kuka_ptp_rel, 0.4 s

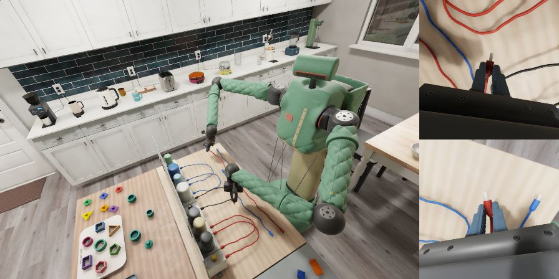R joints 91 71 -114 125 -119 75 -57, 617 -408 81, 19 -18 -97, -87 -49 -8, 13. L joints 78 35 -96 112 -114 94 -51, 692 98 81, 11 24 -96, 78 -62 -6, 14. Torso joints 696. Base. Camera 1055 684 1120, -31 -72 -62, -88 47 -10

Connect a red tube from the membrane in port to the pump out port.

R: PTP_REL {A1 -0.04, A2 -6.48, A3 3.74, A4 -5.51, A5 5.74, A6 -5.05, A7 -10.64}
R: GRIP(0.0)
L: PTP_REL {A1 0.89, A2 3.75, A3 1.95, A4 -0.88, A5 0.41, A6 -7.50, A7 -13.89}
L: GRIP(0.0)
SET_base({forward 0.0, left 0.0, turn_left -0.07})
